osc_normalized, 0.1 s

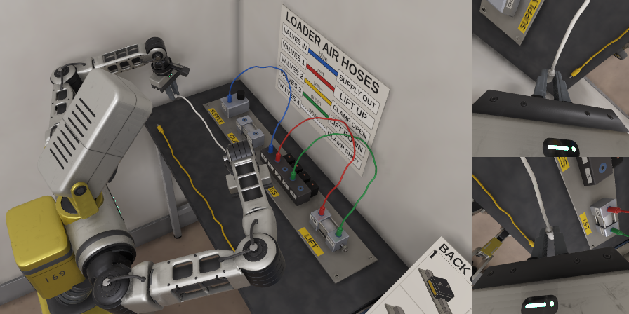R 461 -85 1000, 20 -4 -98, 93 -32 21, 14. L 455 465 1000, 20 6 -98, -89 -40 -21, 14. Base. Camera 64 -690 1947, 33 60 -73, 87 -49 -1

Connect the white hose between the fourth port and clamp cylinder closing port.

[0.037, -0.022, 0.036, 0.083, -0.046, -0.046, 0.99, 0.056, -0.054, 0.037, -0.086, -0.058, 0.051, 1.00, 0.000, 0.000, 0.000]
